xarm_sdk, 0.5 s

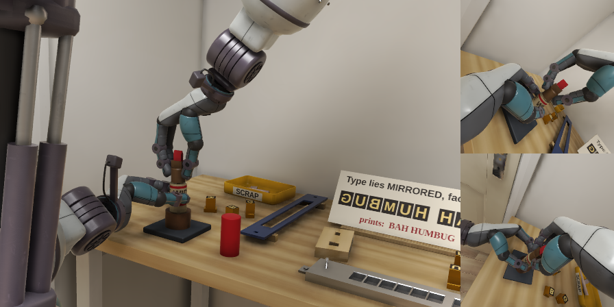R 517 177 131, -1 -1 -100, 27 96 -1, 19, tips 21 39 152, 34 78 153, 8 77 153. L 510 182 77, 83 -53 -17, -53 -85 1, 27, tips 22 -34 153, 30 -81 156, 6 -81 155. Base. Camera -330 -309 366, 90 40 -20, 41 -91 5
right.set_servo_cartesian([517.1, 176.9, 130.6, -179.5, -0.5, 164.1])
right.set_gripper_position(136)
right.move_thumb(21.0, 38.5, 152.2)
right.move_index(33.6, 78.4, 153.2)
right.move_middle(8.2, 77.5, 152.6)
left.set_servo_cartesian([510.0, 182.5, 76.7, 177.1, -80.3, -29.3])
left.set_gripper_position(191)
left.move_thumb(21.8, -33.7, 152.9)
left.move_index(30.0, -80.8, 155.5)
left.move_middle(5.8, -81.0, 154.6)
base.move(0.0, 0.0, 0.0)

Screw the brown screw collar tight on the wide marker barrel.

right.set_servo_cartesian([517.7, 180.9, 129.9, -180.2, -0.3, 104.0])
right.set_gripper_position(31)
right.move_thumb(23.8, 60.1, 145.5)
right.move_index(32.2, 70.0, 150.5)
right.move_middle(7.9, 70.3, 149.7)
left.set_servo_cartesian([510.0, 180.4, 76.6, 177.4, -80.4, -29.7])
left.set_gripper_position(86)
left.move_thumb(22.8, -57.1, 146.1)
left.move_index(29.5, -60.6, 148.9)
left.move_middle(6.2, -70.7, 150.5)
